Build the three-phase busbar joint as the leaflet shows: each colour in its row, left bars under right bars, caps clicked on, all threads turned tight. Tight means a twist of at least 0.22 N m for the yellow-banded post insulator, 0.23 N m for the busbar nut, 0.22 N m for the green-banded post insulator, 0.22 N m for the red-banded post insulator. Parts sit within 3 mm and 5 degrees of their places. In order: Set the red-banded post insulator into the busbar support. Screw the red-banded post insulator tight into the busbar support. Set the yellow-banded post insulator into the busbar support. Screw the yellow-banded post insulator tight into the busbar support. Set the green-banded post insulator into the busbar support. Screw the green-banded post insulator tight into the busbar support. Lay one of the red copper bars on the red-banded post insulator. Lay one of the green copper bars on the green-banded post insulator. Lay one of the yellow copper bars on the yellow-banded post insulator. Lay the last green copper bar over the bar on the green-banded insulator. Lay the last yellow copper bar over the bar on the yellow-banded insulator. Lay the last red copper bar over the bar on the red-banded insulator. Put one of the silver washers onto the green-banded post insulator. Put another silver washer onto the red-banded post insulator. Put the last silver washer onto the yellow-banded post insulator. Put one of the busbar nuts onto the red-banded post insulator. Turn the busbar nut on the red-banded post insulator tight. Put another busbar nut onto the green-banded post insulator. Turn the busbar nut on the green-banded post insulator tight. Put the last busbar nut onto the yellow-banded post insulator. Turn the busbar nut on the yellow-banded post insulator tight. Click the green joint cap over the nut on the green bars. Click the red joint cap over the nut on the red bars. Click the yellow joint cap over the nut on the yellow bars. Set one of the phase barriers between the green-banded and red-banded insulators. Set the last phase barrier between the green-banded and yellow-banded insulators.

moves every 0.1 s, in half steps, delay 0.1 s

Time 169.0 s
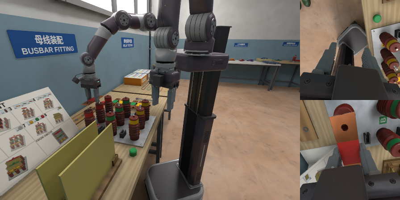C523 R417579435500600500597500476040e460474462 L512555366500600499423500564056e521429378

R502496504
hold
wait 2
R501508506500502500500
R497520508
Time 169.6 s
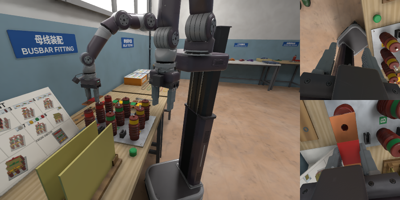C523 R417579435500600500597500476040e460474462 L512555366500600499423500564056e521429378

R498524506
R499522504
R500520503
R503520502
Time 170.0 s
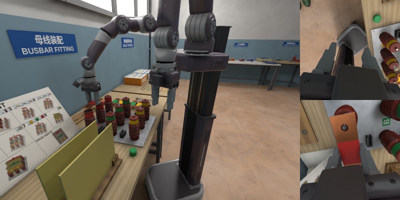C523 R416585436501600500597500475040e459479463 L512555366500600499423500564056e521429378

R503516502
R503516502
R500508503
hold
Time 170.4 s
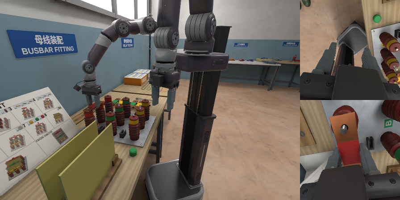C523 R417589436500600500597500475040e459483462 L512555366500600499423500564056e521429378

R502498501
hold
R502500501500500500510
hold
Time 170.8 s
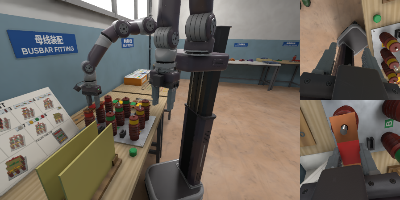C523 R416589436500600501597500475043e459484462 L512555366500600499423500564056e521429378

hold
hold
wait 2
R502476504
R500454510
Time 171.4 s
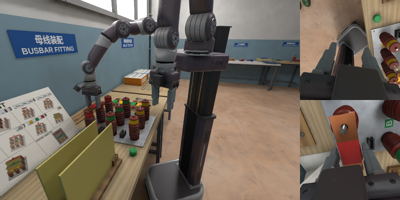C523 R416589436500600501597500475050e459484462 L512555366500600499423500564056e521429378

R495444534
R490448562
R480460596
R477478624500500500500
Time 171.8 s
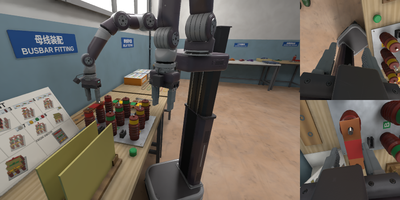C523 R415579443500600500597500475050e458472466 L512555366500600500423500564056e521429378

R481490636
R487496641
R499500642502502501500
R510500640502502501497
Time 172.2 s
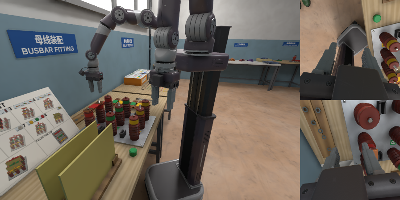C523 R411576470500600500597500475050e453465483 L512555367500600499423500564056e521429378

R524498638
R532500637
R537514630
R540532622
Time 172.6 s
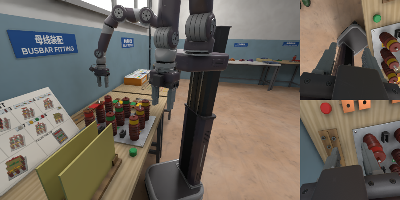C523 R415577499500600499597500475047e452460501 L512555367500600499423500564056e521429378

R536560605
R528588581
R519608556
R514614532
